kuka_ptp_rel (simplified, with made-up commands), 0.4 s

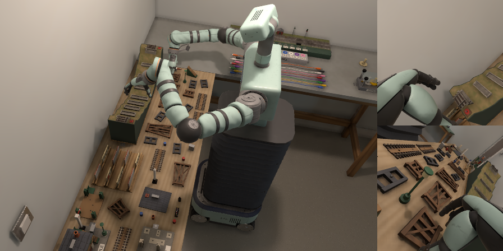R joints 36 57 -32 83 126 -91 -45, 463 -288 36, -2 0 -100, 3 100 0, 42, tips 13 2 104, 13 77 105, 5 36 62. L joints 87 69 -57 108 103 -100 90, 523 203 326, 0 0 -100, -100 0 0, 81, tips 13 10 103, 18 -89 104, 3 -90 105. Torso joints 296. Base. Camera 195 1228 1394, 6 -64 -76, -98 -17 7

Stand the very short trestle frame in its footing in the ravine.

R: PTP_REL {A1 -1.45, A2 -1.59, A3 0.02, A4 -1.62, A5 -2.39, A6 2.27, A7 -1.35}
L: PTP_REL {A1 -0.03, A2 -0.01, A3 0.01, A4 -0.04, A5 -0.02, A6 0.03, A7 -0.05}
